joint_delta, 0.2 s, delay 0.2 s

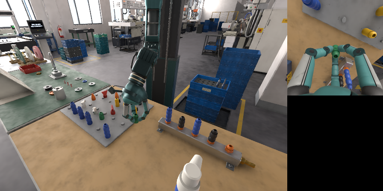R joints -20 7 97 -23 -71 -144, 465 93 81, 0 0 -100, -96 27 0, 15, tips 0 -14 151, 15 9 152, -14 8 151. Torso joints 842. Base. Camera 815 308 438, -76 -38 -52, -45 89 -1

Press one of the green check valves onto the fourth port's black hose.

R365558497441394595498t500524485i470482477m529482477 B500500500
